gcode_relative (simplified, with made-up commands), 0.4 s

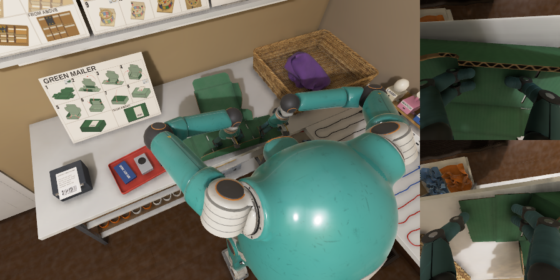R 390 -179 28, 17 0 -99, 3 100 0, 74, tips 0 -46 146, 12 45 147, -12 45 147. L 421 31 4, 16 -5 -99, 2 100 -5, 46, tips 0 32 129, 12 -31 130, -12 -31 130. Base. Camera -119 346 936, 52 -22 -83, -37 -93 2

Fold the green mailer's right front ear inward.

T1 G91 G1 X9.1 Y44.3 Z-0.4 A0.0 B0.0 C0.0 S75.0
T2 G91 G1 X0.0 Y0.0 Z0.0 A0.0 B0.0 C0.0 S48.4
T2 M100 (index) 0.0 -1.1 -0.1
